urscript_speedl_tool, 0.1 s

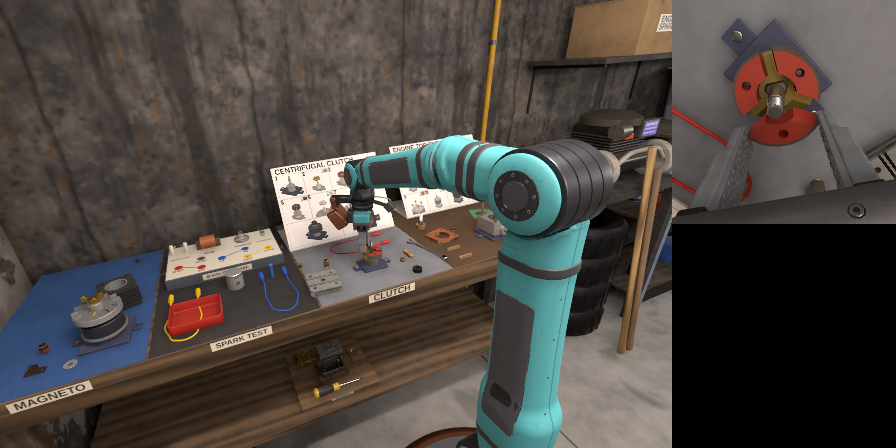R 53 506 940, 0 100 0, -16 0 -99, 51. Base. Camera 583, -3 42 91, 100 6 0

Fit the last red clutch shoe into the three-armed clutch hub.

speedl(in_tool([0.005, -0.004, 0.044, 0.00, 0.00, 0.00]), a=5)
rq_move(144)
set_base([0.000, 0.000, 0.00])
